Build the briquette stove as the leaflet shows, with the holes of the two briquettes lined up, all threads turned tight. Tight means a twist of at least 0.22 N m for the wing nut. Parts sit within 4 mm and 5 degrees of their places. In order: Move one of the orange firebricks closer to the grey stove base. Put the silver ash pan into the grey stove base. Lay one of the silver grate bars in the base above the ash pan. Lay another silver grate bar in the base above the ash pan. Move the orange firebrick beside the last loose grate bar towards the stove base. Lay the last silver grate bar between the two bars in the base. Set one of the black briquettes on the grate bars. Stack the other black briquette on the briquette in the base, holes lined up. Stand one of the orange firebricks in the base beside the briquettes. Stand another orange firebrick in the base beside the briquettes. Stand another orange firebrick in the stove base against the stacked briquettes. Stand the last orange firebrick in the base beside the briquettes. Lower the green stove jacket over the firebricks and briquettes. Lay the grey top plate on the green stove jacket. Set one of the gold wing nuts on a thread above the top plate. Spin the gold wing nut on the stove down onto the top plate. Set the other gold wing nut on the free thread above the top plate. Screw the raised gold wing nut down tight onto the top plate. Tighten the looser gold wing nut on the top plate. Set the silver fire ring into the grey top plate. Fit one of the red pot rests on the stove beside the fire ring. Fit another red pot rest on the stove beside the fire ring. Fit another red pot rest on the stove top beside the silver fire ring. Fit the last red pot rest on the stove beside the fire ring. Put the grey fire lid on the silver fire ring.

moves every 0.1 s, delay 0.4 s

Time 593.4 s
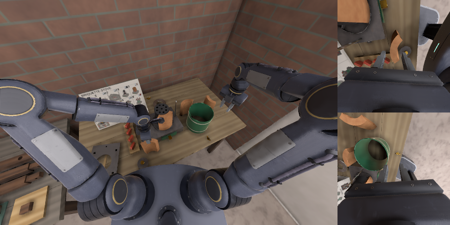C554 R580624349500600501565500424031e575535277 L471654318500600499518499402046e416547292

hold
hold
R499499499 L499500500
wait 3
L500508499
L500517499
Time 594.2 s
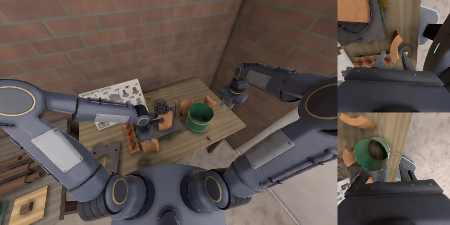C554 R580624349500600501565500424031e575535277 L471654318500600499519499402046e416547292

L500520499
L500518499501500500500e501510514
L500510499
L500503499
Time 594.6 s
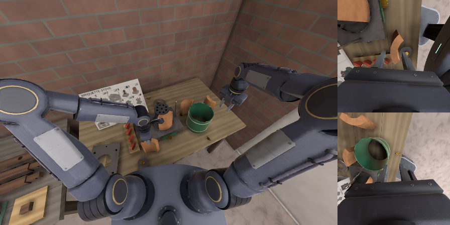C554 R580624349500600501565500424031e575535277 L471658318500600499519499402046e416549295

hold
L500500499500501500460
L500500499500501500460
L500499499500500500460
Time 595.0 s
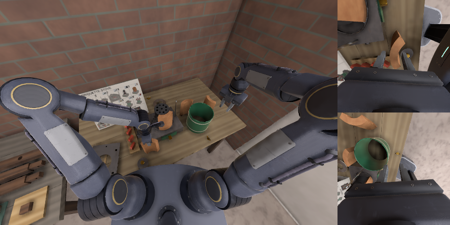C554 R580624349500600501565500424031e575535277 L471663318500600500519500402046e417552299

hold
L500500500500500500462
L500500500
hold
